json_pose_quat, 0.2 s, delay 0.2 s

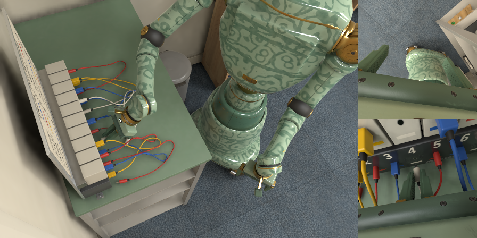R 604 -353 894, 58 -42 -70, -58 -81 1, 11. L 431 198 789, 0 0 -100, 0 -100 0, 110. Base. Camera 934 40 2041, -42 -16 -89, -50 87 8
{"right": {"position": [0.604, -0.353, 0.894], "rotation": [0.122, 0.878, -0.280, 0.369], "gripper": 0.011}, "left": {"position": [0.431, 0.198, 0.789], "rotation": [0.000, -1.000, 0.000, 0.001], "gripper": 0.110}, "base": [0.000, 0.000, 0.000]}

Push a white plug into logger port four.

{"right": {"position": [0.610, -0.357, 0.889], "rotation": [0.120, 0.878, -0.281, 0.369], "gripper": 0.000}}
